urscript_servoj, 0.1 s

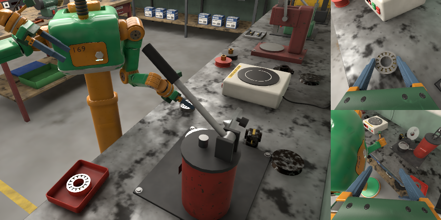R joints 70 58 -11 135 -49 89 2, 221 -71 328, 6 74 -66, 100 -7 2, 80. L joints -17 -12 20 130 -51 -100 -109, 160 378 19, -22 68 -70, 95 31 0, 62. Torso joints 852. Camera 1079 91 637, -81 16 -56, 22 98 -3
servoj([1.2177, 1.0056, -0.1997, 2.3581, -0.8468, 1.5619, 0.0355]) # right
rq_move(0) # right
servoj([-0.2884, -0.2053, 0.3435, 2.2756, -0.8988, -1.7497, -1.9018]) # left
rq_move(58) # left
set_torso([0.852])

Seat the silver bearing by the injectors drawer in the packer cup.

servoj([1.2169, 1.0068, -0.1978, 2.3593, -0.8455, 1.5615, 0.0356]) # right
servoj([-0.2849, -0.2034, 0.3426, 2.2906, -0.9030, -1.7638, -1.9165]) # left
rq_move(90) # left
